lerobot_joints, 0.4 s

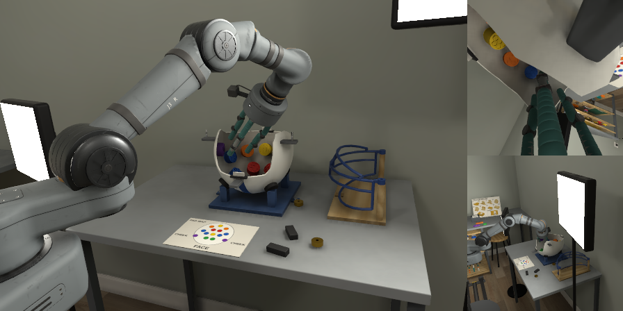R joints 31 -5 50 61 17 90 -34, 700 -112 176, 28 61 -74, -45 -60 -67, 56. Torso joints 671. Base. Camera -196 -488 437, 88 38 -29, 38 -92 -7
{"j1.pos": 31.3, "j2.pos": -4.8, "j3.pos": 50.2, "j4.pos": 61.1, "j5.pos": 17.3, "j6.pos": 90.3, "j7.pos": -33.6, "grip.pos": 44, "t1.pos": 671.2, "forward.pos": 0.0, "left.pos": 0.0, "turn_left.pos": 0.0}

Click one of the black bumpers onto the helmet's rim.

{"j1.pos": 34.7, "j2.pos": -7.1, "j3.pos": 40.4, "j4.pos": 66.6, "j5.pos": 7.3, "j6.pos": 91.6, "j7.pos": -43.1, "grip.pos": 44, "t1.pos": 671.2, "forward.pos": 0.0, "left.pos": 0.1, "turn_left.pos": 0.0}
